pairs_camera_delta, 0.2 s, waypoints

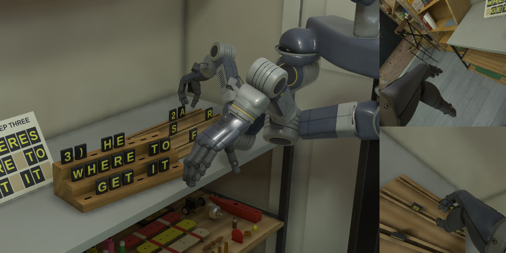R -2 -85 2227, -8 91 40, -75 -32 58, 21, tips 15 29 124, 24 65 125, 6 65 125, -10 40 66, -21 40 59. L 49 101 1370, -2 93 36, 91 -13 39, 96, tips 15 12 123, 21 -106 124, 4 -106 125, -13 -107 122, -28 -104 102. Base. Camera 843, 2 -93 -36

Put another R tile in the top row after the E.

R: position x=+25 y=-8 z=+43 rotation rx=+0.3 ry=-0.9 rz=-0.4 thumb thumb_x=+0 thumb_y=+0 thumb_z=+0 index index_x=+0 index_y=+0 index_z=+0 middle middle_x=+0 middle_y=+0 middle_z=+0 ring ring_x=+0 ring_y=+0 ring_z=+0 little little_x=+0 little_y=+0 little_z=+0 | L: position x=+0 y=+0 z=+0 rotation rx=+0.0 ry=+0.0 rz=+0.1 | base forward=+0 left=+0 turn_left=+0.0
